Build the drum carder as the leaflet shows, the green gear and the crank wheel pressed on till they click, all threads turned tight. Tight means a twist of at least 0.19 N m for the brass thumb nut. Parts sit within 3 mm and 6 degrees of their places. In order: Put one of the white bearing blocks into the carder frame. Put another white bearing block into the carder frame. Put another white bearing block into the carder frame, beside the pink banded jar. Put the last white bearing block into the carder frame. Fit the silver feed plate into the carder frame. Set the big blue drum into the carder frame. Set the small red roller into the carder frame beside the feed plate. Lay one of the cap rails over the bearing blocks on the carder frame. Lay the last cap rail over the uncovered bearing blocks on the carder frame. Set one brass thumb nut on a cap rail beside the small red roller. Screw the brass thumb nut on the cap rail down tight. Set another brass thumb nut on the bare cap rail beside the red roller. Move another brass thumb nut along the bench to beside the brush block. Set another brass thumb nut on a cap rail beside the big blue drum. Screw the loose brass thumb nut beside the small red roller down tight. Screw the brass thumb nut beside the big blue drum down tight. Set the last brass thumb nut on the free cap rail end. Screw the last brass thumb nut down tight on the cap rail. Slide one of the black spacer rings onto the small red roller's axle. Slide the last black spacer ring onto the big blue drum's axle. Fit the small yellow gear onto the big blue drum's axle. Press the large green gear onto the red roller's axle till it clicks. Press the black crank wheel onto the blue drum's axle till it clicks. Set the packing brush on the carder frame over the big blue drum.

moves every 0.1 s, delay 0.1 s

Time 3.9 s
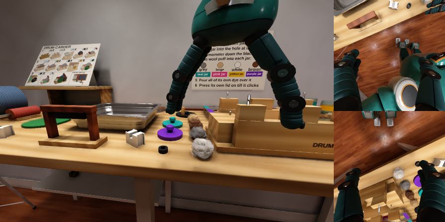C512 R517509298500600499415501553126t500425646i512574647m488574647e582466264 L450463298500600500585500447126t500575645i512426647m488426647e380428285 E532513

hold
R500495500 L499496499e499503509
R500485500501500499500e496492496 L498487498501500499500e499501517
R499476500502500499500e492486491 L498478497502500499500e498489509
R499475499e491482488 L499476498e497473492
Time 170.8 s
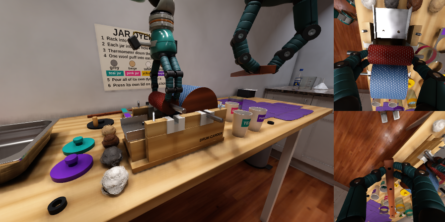C517 R539497310500600500405500533013t500485645i512515645m488515646e599455268 L495513340500600499454501589093t500558646i512448646m488448646e431453302 E509517

L500503500
L500502500
hold
Rt500535478i500469482
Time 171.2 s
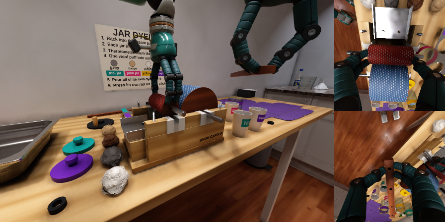C517 R539497310500600500405500533013t500485645i512515645m488515646e599455268 L495515340500600499454501589093t500558646i512448646m488448646e431454302 E509517

hold
hold
L500504500
L500509500
L500513500
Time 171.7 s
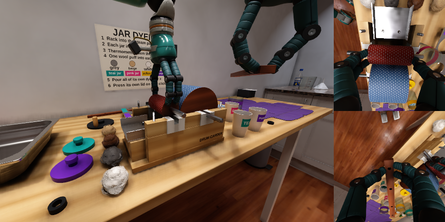C517 R539497310500600500405500533013t500485645i512515645m488515646e599455268 L495517340500600499454501589093t500558646i512448646m488448646e430455302 E509517

L500512500
L500509499
L500506499
L500503500
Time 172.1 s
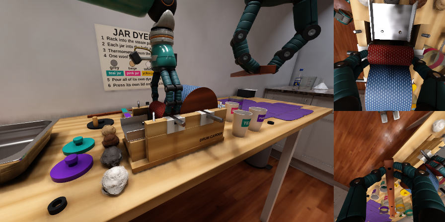C517 R539497310500600500405500533013t500485645i512515645m488515646e599455268 L495521340500600499454501589093t500558646i512448646m488448646e430457303 E509517

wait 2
L500501500t500476501i500518500m500518500
Lt500501500i500500501m500500501
Lt500502500i500499500m500499500
R497500501500501500500 L500499500t500502500i500498500m500498500
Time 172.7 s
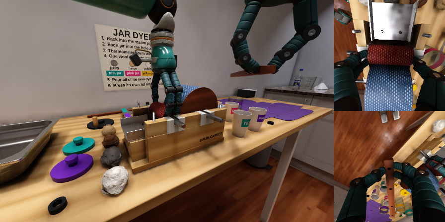C517 R539497310500600500405500533013t500485645i512515645m488515646e599455268 L495521340500600500454501589096t500560646i512446647m488446647e430458303 E509517

R483501503500508500500 L499488500t500503500i500497500m500497500
R468501505501515500500 L497477500t500506500i500493500m500493500
R460501507501519500500 L487473501500501500500i500492500m500492500
R459502507501519500500 L475476503500502500500t500502500
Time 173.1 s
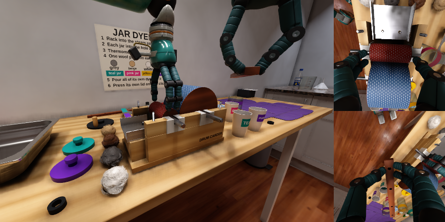C517 R530497312500600500411500546013t500485645i512515645m488515646e590454274 L494515340500600499454501589106t500565645i512441647m488441647e428454302 E509517

R460503507501519500500 L465481504500504500500t500499500
R460503507502519500500 L458486505500504500500
R461503507502519500500 L453491505500504500500t500499500
R461505507501519500500 L449495505500505500500
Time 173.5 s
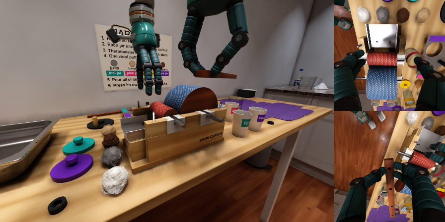C517 R513498315501600502428499569013t500485645i512515645m488515646e575453280 L478508342500600500458501591111t500565645i512437647m488437647e415451299 E509517

R462507507501518500500e465497508 L447497506500505500500
R465511506501516500500e468499506 L447497506500505500500
R472521505501513500500e475507505 L447497506500505500500
R480531504501510501500 L446497506500506500500
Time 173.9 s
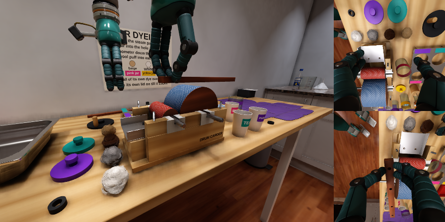C517 R497502318502600503448499585013t500485645i512515645m488515646e561454283 L455506345501600500465501594110t500565645i512437647m488437647e399451293 E509517

R490529502i500469483 L446498506500505500500
R497521500501502500500 L450498506500505500500e477498484
R499510500 L469498504
R500504500
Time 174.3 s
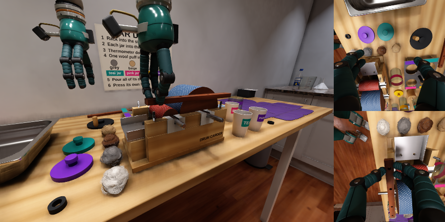C517 R493513319502600504454498589013t500485645i512515645m488515646e559459284 L433505347501600499473501596110t500565645i512437647m488437647e390451286 E509517

R501502500 L500500500
hold
hold
hold
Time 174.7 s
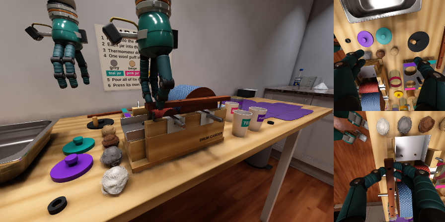C517 R493514319502600504454497589013t500485645i512515645m488515646e560459284 L432505348501600499473501596110t500565645i512437647m488437647e390451286 E509517

R500499500
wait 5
R499500500
hold
hold
hold
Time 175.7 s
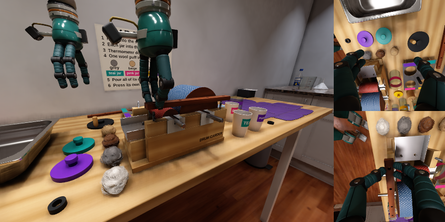C517 R493514319502600504454497589013t500485645i512515645m488515646e559459284 L432505348501600499473501596110t500565645i512437647m488437647e390451286 E509517

R499501501
R498503502500500499500
R498504503
R498503503500500499500
R499502502500500499500
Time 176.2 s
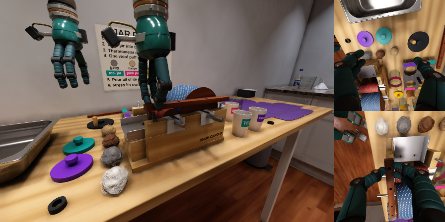C517 R492515320503600503454498589013t500485645i512515645m488515646e557460284 L432505348501600499473501596110t500565645i512437647m488437647e390451286 E509517

hold
hold
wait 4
R500502500
R500504500
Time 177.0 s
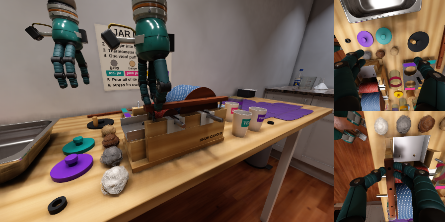C517 R492516320503600504454498589013t500485645i512515645m488515646e557460284 L432505348501600499473501596110t500565645i512437647m488437647e390451286 E509517

R500505500
R500505500
hold
hold
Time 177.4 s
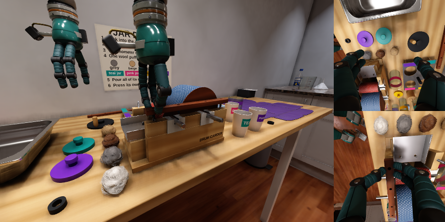C517 R492518320503600504454498589013t500485645i512515645m488515646e557461284 L432505348501600499473501596110t500565645i512437647m488437647e390451286 E509517

Ri500470484
hold
R500501500
R500506500
R500512500
R500511500
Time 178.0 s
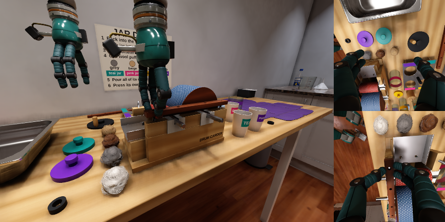C517 R492520320503600503454498589013t500485645i512515645m488515646e557463284 L432505348501600499473501596110t500565645i512437647m488437647e390451286 E509517

R500507500
R500503500
hold
hold
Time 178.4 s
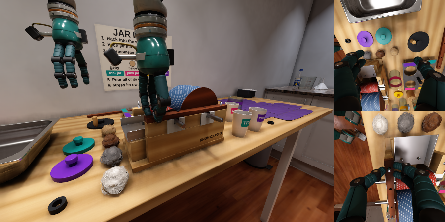C517 R492522320503600504454498589013t500485645i512515645m488515646e557464284 L432505348501600499473501596110t500564645i512437647m488437647e390451286 E509517

Rt500520491i500484493m500482492 Lt500491500i500509500m500508500
Rt500501500i500499500m500499500 Lt500488500i500512500m500512500
Rt500498500i500501500m500501500 Lt500489500i500512500m500512500
R500499500t500497500i500502500m500503500 Lt500493500i500512500m500512500
R500490500t500497500i500503500m500503500 Lt500495500i500512500m500512500
